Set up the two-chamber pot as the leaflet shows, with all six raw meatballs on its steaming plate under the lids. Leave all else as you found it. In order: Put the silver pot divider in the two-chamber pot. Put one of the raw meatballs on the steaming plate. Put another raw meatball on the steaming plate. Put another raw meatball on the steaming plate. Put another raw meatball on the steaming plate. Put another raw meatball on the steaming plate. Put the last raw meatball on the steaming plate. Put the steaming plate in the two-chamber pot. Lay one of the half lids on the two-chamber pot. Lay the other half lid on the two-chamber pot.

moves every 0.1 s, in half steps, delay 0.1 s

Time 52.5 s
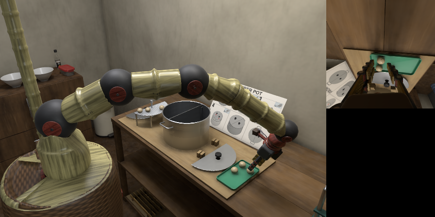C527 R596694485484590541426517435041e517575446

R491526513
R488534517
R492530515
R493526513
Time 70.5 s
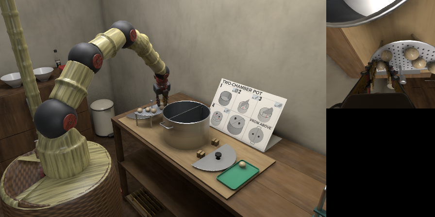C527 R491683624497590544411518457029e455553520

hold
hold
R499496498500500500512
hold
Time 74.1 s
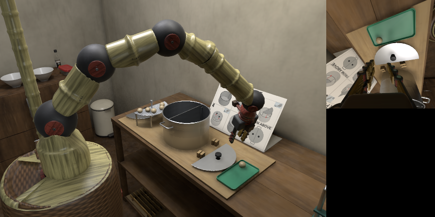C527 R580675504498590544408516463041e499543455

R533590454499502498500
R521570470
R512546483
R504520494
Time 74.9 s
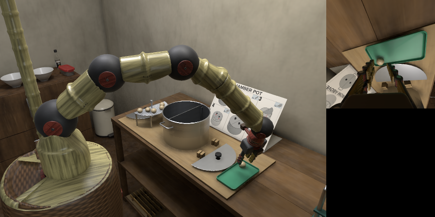C527 R587694495500590544408517465041e509561450

R496498502
R495496503
R495496503
hold
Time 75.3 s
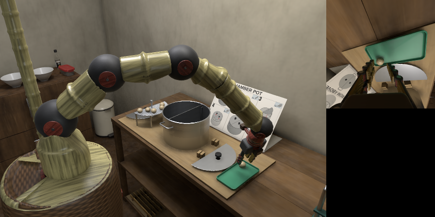C527 R587695495500590544408517465041e509561450

hold
R497512508
R499526516
R498532519
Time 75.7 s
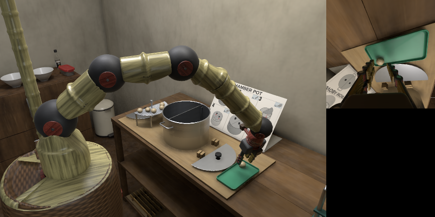C527 R587697496499590544408517464041e510562451

R500526518
R497524517
R497522513501500497488
R497514508
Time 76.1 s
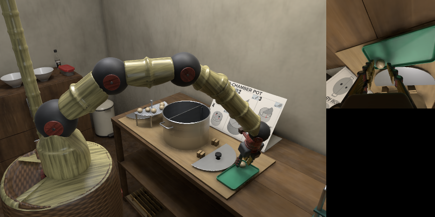C527 R587703500499590544408517464041e511568453

hold
R497496499
hold
hold
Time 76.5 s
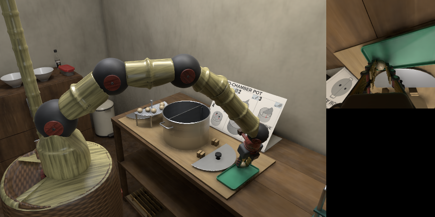C527 R587705500500590544408518464029e511569454

hold
hold
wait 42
R497492499
R495468498
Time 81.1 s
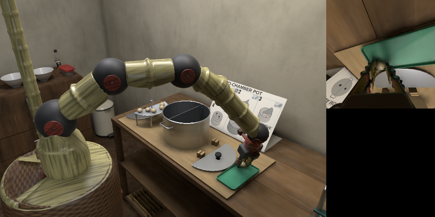C527 R587705500500590544408518464029e511569454

R491440500
R475412521
R457398548
R446392572
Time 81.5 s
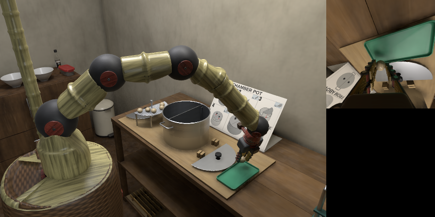C527 R585695502501590545408518465029e508560454

R442396580499498503500
R436404586
R433410589501498502500
R428420597
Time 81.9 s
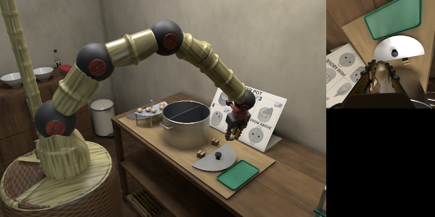C527 R574673518500590544408518464029e496542462

R425430600501496502500
R420442605
R420454605
R418466608
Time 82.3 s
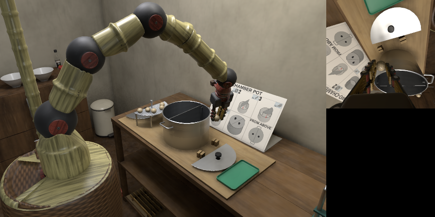C527 R559659539500590544409518463029e484531471

R418474608
R416484609501498502500
R416490609
R417492611
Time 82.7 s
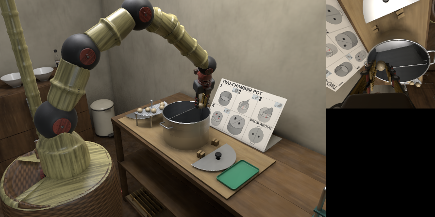C527 R542654563499590544409517462029e474528481

R418494608502498499500
R418496608
R416496609
R417496611503498501500
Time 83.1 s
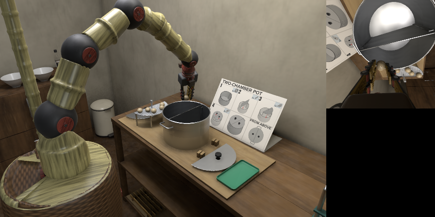C527 R524654588499590544409518461029e466529493

R419498610
R419514606501498502500
R421532602
R429562591502498499500
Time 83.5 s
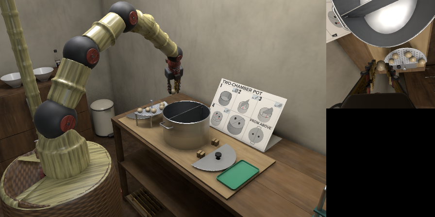C527 R507655612498590544410517460029e459535506

R443582578
R459590556
R474582538
R487564524
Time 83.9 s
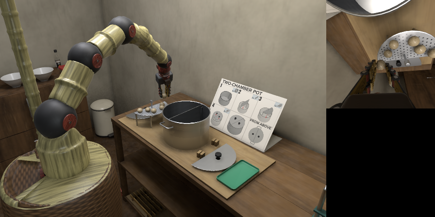C527 R495671630498590543410517459029e455550520

R495546516
R500522509
hold
hold
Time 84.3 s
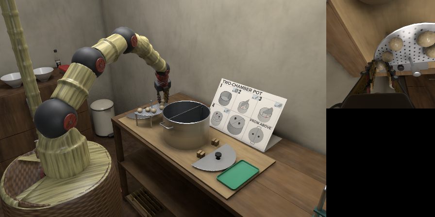C527 R493683634498590544410517459029e455560525

hold
R500498496
hold
R500496496
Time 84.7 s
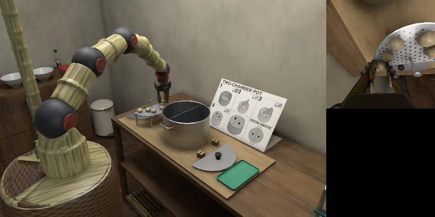C527 R493683634498590544410518460029e455560525

R501496493
R501496493
hold
hold
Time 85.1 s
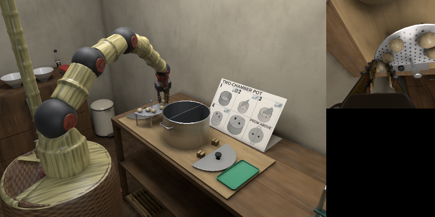C527 R493683634498590544410518460029e456560524

R498496496500498500512
hold
hold
hold
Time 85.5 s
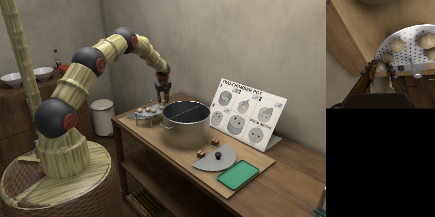C527 R493683634497590544411518459031e456560524

hold
hold
hold
R500482491
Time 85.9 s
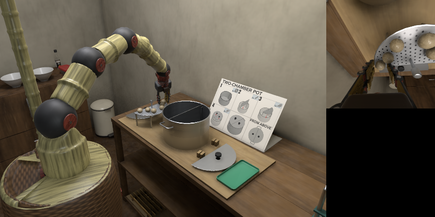C527 R493683634497590544411518459042e456560524

R503466483
R502456481496488493500
R499460485492472484500
R495464489490460476500
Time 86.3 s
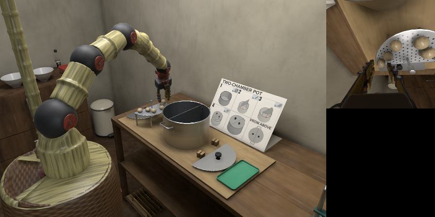C527 R494677631498590543414520453042e455555522

R493462490487452470500
R487462487487446469500
R482466482486444467500
R476474479486446467500
